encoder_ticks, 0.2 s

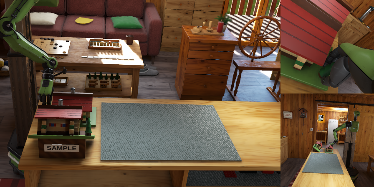R joints -48 46 102 -71 130, 123 -503 40, 1 -3 -100, -15 -99 2, 25, tips 14 25 124, 24 66 126, 6 65 125, -10 43 55. Torso joints 864. Base. Camera 396 -2124 1036, 11 87 -49, 99 -9 8
1503,2576,3212,1244,3523,25,14,25,124,24,66,126,6,65,125,-10,43,55,864,0,0,2048

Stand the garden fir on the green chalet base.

1504,2574,3211,1246,3522,31,14,22,124,24,67,126,6,69,125,-10,43,55,863,0,0,2048
